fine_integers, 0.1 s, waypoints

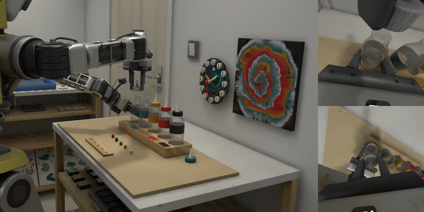R 590 -157 198, 0 0 -100, 15 -99 0, 36. L 592 -160 81, 67 -47 -57, -58 -82 0, 49. Base. Camera -697 -956 448, 86 46 -21, 48 -88 3
58971,-15655,19799,-31318,-2382,-37,3551,59229,-15971,8138,24398,-7697,12753,4920,0,0,0

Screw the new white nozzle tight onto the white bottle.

58883,-15746,19800,-31318,-2383,-38,2501,59275,-15994,7938,24420,-7724,12784,4176,-1,1,13
